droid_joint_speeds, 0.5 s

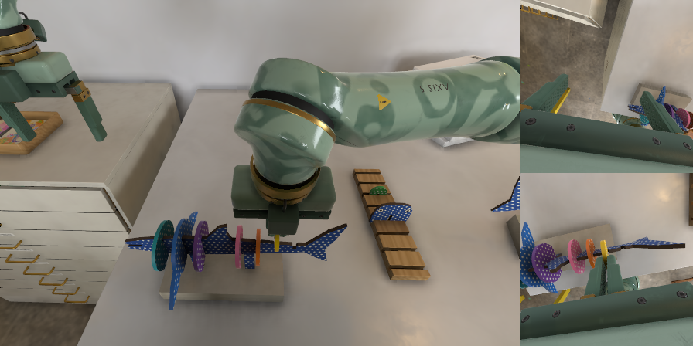R joints 105 18 -85 121 -129 117 65, 369 -26 174, 17 -1 -99, -3 -100 0, 5. L joints 122 54 -99 91 148 -124 81, 504 327 249, 0 0 -100, 0 -100 0, 110. Torso joints 313. Base. Head 0 43. Camera 158 0 484, 73 0 -69, 0 -100 0

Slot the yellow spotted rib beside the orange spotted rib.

[-0.10, 0.00, -0.09, 0.03, -0.10, -0.08, 0.06, 1.00, 0.00, 0.00, 0.00, 0.00, 0.00, 0.00, 0.00, 0.00, 0.000, 0.000, 0.000, 0.000, 0.00, 0.00]
